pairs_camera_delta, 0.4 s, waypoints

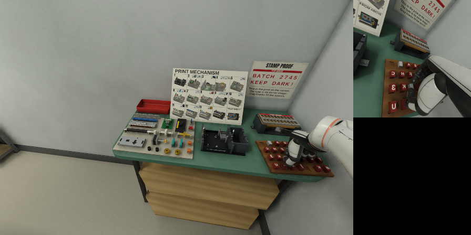R 477 179 618, 0 80 60, 60 -48 64, 6, tips 24 46 154, 25 86 157, 9 61 103, -14 57 92, -30 56 83. Base. Camera 535, 0 -80 -60

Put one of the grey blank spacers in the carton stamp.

position x=+3 y=-35 z=-14 rotation rx=-0.5 ry=-0.3 rz=+0.4 grip=-6 thumb thumb_x=+1 thumb_y=+4 thumb_z=-2 index index_x=+1 index_y=-4 index_z=-2 middle middle_x=+0 middle_y=-1 middle_z=-7 ring ring_x=+0 ring_y=+0 ring_z=-7 little little_x=+1 little_y=+1 little_z=-6 | base forward=+0 left=+0 turn_left=+0.0
